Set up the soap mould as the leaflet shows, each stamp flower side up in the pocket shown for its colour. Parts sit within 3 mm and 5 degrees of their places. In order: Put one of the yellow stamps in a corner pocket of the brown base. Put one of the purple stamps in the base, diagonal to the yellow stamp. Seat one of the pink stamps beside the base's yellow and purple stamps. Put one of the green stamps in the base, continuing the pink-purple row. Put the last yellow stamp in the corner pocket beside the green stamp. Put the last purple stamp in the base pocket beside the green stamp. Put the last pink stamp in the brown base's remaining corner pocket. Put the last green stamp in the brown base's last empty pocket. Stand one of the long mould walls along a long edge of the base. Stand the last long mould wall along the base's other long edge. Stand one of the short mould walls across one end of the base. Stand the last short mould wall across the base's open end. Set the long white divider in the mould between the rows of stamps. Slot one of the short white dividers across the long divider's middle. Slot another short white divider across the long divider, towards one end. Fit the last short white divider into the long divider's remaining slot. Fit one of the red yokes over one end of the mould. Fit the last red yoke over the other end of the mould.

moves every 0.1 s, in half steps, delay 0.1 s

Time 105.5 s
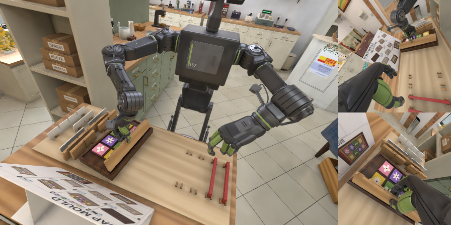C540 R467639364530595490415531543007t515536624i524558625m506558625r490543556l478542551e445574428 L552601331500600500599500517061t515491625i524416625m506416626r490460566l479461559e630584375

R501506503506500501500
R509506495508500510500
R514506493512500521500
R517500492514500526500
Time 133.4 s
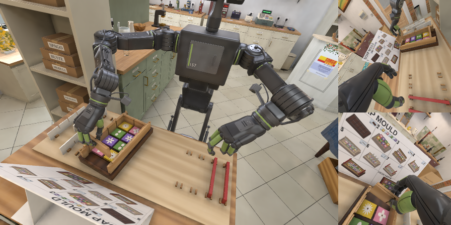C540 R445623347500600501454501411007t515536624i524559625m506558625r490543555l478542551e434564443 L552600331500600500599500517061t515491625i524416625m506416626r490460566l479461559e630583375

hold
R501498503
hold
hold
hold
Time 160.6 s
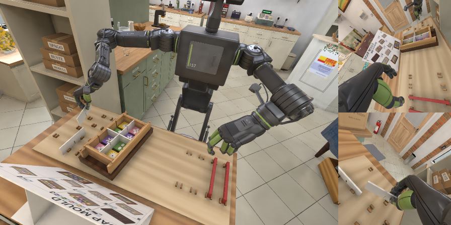C540 R413632408500600501400500499000t515541625i524555626m507556625r490540562l479540556e424571483 L552601331501600500599499517061t515491625i524416625m506416626r490460566l479461559e630583375

R581452467498442499500r500500497l500500498
R587468465500440500500e498488495
R589478464500440500500r500501497l500501498
R592486463500442500500
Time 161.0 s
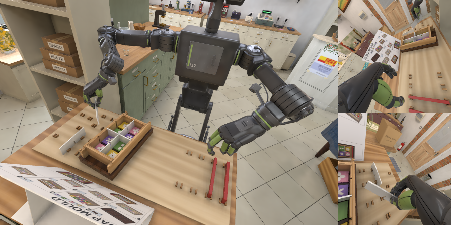C540 R431624400499600501410500456000t515541625i524555626m506556625r490540559l479541554e424569482 L552601331501600500599499517061t515491625i524416625m506416626r490460566l479461559e630584375

R594492464499442497500
R592498463499440497500t502513495r499501498l500501498
R589504464500442500500
R578508470500452500500
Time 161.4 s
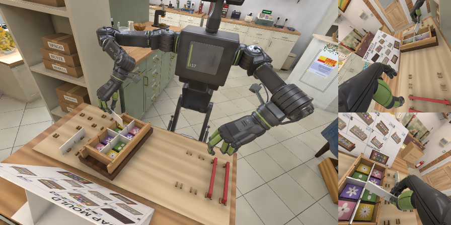C540 R450624392499600501438500422000t515541624i524555626m506556625r490541557l478542552e424570476 L552601331501600500599499517061t515491625i524416625m506416626r490460566l479461559e630584375

R561510477499462497500r500502499
R539508487498474499500
R520504494500486500500
hold
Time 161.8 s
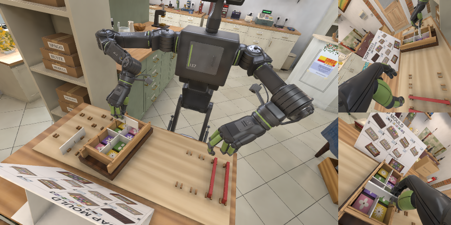C540 R460626389500600501455501411000t515541624i524555626m506556625r490543556l478542551e424572473 L552601331501600500599499517061t515491625i524416625m506416626r490460566l479461559e630584375

hold
R501498503498500499500
hold
hold
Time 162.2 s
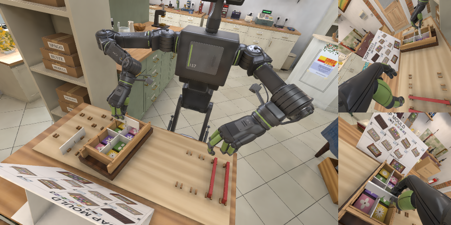C540 R460626389500600500456500410000t515541624i524555626m506556625r490543556l478542551e424572473 L552601331501600500599499517061t515491625i524416625m506416626r490460566l479461559e630584375

hold
R503502503496502498500
R502508505492506498500
R502510505490506498500
R502508505492504498500
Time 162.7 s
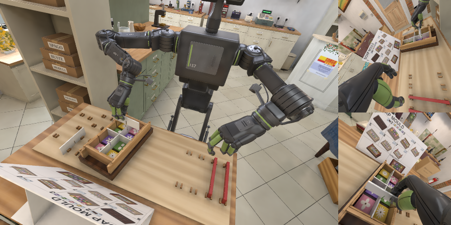C540 R460628389501600497453498412000t515541624i524555626m506556625r490543556l478542551e424573475 L552601331501600500599499517061t515491625i524416625m506416626r490460566l479461559e630584375

R503508503
R502510501
R502510501
R502510501
